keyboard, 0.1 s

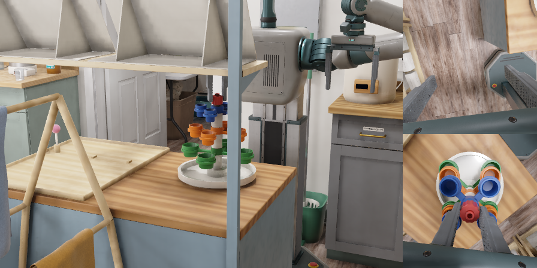R 49 347 1766, 0 100 0, 97 0 24, 35. L 473 315 1763, 0 100 0, -91 0 42, 128. Base. Camera 618, 0 26 97, 100 0 0

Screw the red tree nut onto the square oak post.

R> e11 x10
